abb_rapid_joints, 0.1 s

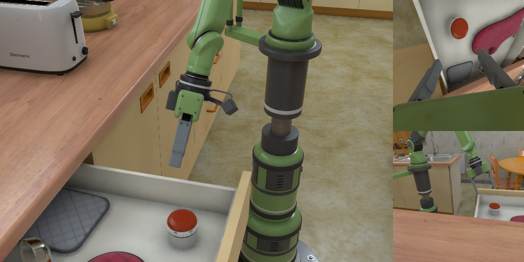R joints -10 45 106 2 5 56, 500 90 167, 42 8 -90, 69 63 37, 80. Camera 991 649 702, -59 -60 -54, -71 70 -1
MoveAbsJ [-10.1,44.7,105.8,1.7,5.0,56.0], vmax, fine, tool0;
g_MoveTo 80.0;

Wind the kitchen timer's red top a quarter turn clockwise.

MoveAbsJ [-12.1,49.0,99.6,7.4,8.2,31.6], vmax, fine, tool0;
